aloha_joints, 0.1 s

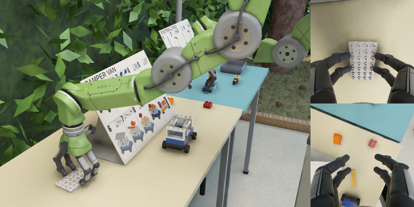R joints -2 -32 50 85 126 114 -70, 429 -257 141, 17 -28 -95, -85 -53 0, 60, tips 18 -38 147, 18 38 146, -18 38 147, -18 -38 147. L joints 19 11 32 33 26 -90 10, 515 354 9, 0 1 -100, -100 -4 0, 52, tips 18 34 136, 18 -34 136, -18 -34 137, -18 35 137. Torso joints 829. Base. Camera -162 934 629, 51 -76 -40, -83 -56 0
[0.340, 0.187, 0.563, 0.571, 0.448, -1.563, 0.169, 0.41, 0.018, 0.034, 0.136, 0.018, -0.034, 0.136, -0.018, -0.034, 0.137, -0.018, 0.035, 0.137, -0.033, -0.550, 0.873, 1.478, 2.197, 1.995, -1.223, 0.47, 0.018, -0.038, 0.147, 0.018, 0.038, 0.146, -0.018, 0.038, 0.147, -0.018, -0.038, 0.147, 0.829, 0.000, 0.000, 0.000]

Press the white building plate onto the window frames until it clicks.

[0.342, 0.156, 0.602, 0.591, 0.464, -1.599, 0.181, 0.29, 0.018, 0.032, 0.136, 0.018, -0.030, 0.136, -0.018, -0.030, 0.136, -0.018, 0.030, 0.136, -0.032, -0.553, 0.874, 1.481, 2.197, 1.994, -1.223, 0.48, 0.018, -0.038, 0.147, 0.018, 0.038, 0.146, -0.018, 0.038, 0.147, -0.018, -0.038, 0.147, 0.830, 0.000, 0.000, 0.000]
